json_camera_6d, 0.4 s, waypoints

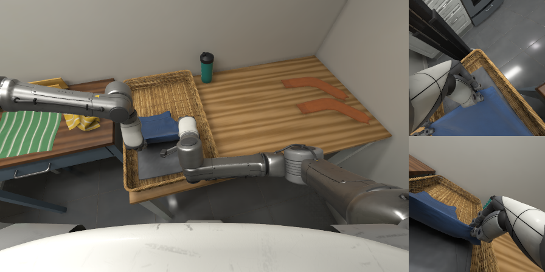R -82 -19 747, -8 18 98, -7 -98 18, 0, tips 17 39 135, 27 54 136, 8 57 138, -11 52 132. L -271 25 718, -8 18 98, -19 -97 17, 0, tips 16 -38 135, 26 -53 136, 7 -54 137, -11 -53 132. Base. Head 0 58. Camera 1546, 0 -53 -85
{"right": {"position": [-0.082, -0.019, 0.747], "rotation": [-0.994, 0.057, -0.092, -0.073, -0.981, 0.179], "gripper": 0.000, "thumb": [0.017, 0.039, 0.135], "index": [0.027, 0.054, 0.136], "middle": [0.008, 0.057, 0.138], "ring": [-0.011, 0.052, 0.132]}, "left": {"position": [-0.271, 0.025, 0.718], "rotation": [-0.978, 0.178, -0.109, -0.195, -0.967, 0.166], "gripper": 0.000, "thumb": [0.016, -0.038, 0.135], "index": [0.026, -0.053, 0.136], "middle": [0.007, -0.054, 0.137], "ring": [-0.011, -0.053, 0.132]}, "base": [0.000, 0.000, 0.000], "head": [0.002, 1.014]}

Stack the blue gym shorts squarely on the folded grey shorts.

{"right": {"position": [-0.066, 0.060, 0.755], "rotation": [-0.996, 0.057, -0.073, -0.075, -0.960, 0.269], "gripper": 0.000, "thumb": [0.022, 0.083, 0.111], "index": [0.017, 0.029, 0.123], "middle": [0.005, 0.038, 0.128], "ring": [-0.011, 0.052, 0.132]}, "left": {"position": [-0.255, 0.104, 0.728], "rotation": [-0.979, 0.174, -0.105, -0.196, -0.945, 0.262], "gripper": 0.000, "thumb": [0.022, -0.082, 0.112], "index": [0.018, -0.029, 0.123], "middle": [0.005, -0.040, 0.128], "ring": [-0.011, -0.052, 0.131]}, "base": [0.000, 0.000, 0.000], "head": [0.002, 1.013]}
